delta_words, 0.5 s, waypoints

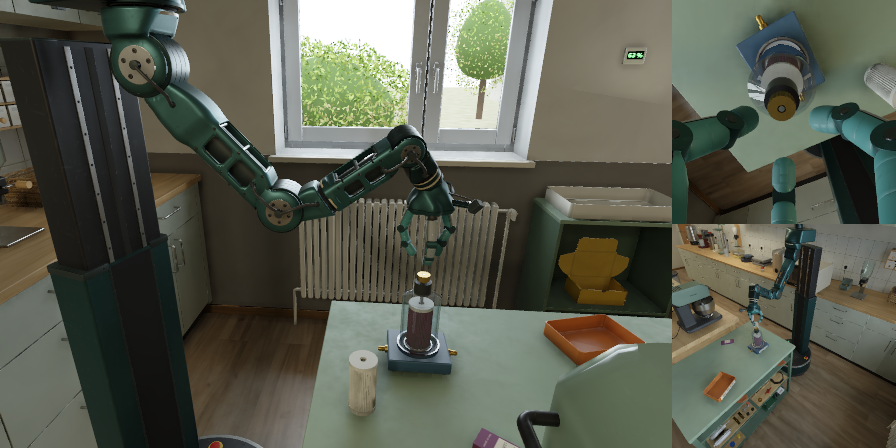R 192 365 796, -1 100 0, -90 0 -44, 43, tips 0 -30 152, 26 15 153, -26 15 153. Base. Camera 640, 0 35 94, 100 0 0

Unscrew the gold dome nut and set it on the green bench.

R right 1 down 61 away 5 cw 14 open 1t500500500i500500500m500500500 B500500500
